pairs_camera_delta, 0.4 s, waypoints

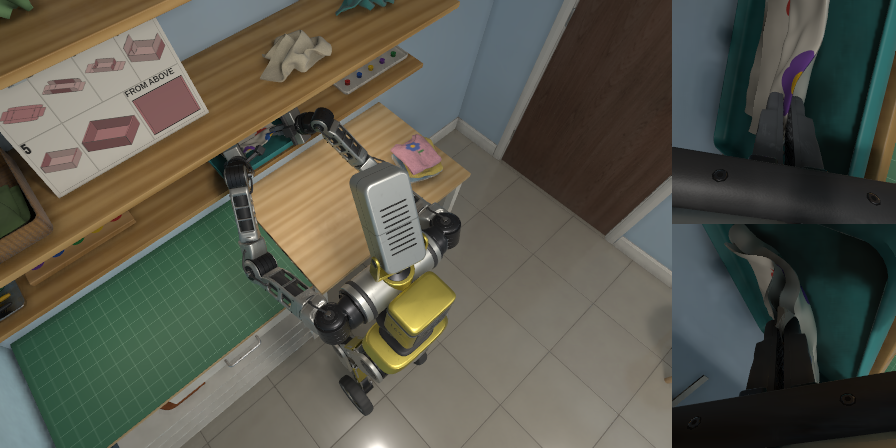R -208 -314 1431, -79 2 61, 39 78 48, 3. L -310 -233 1390, -13 -47 87, 39 78 48, 4. Base. Camera 2303, -3 -50 -86

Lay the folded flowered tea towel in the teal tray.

R: position x=+0 y=+0 z=+0 grip=+10 | L: position x=+0 y=+0 z=+0 rotation rx=-0.1 ry=+0.0 rz=+0.0 grip=+10 | base forward=+0 left=+0 turn_left=+0.0
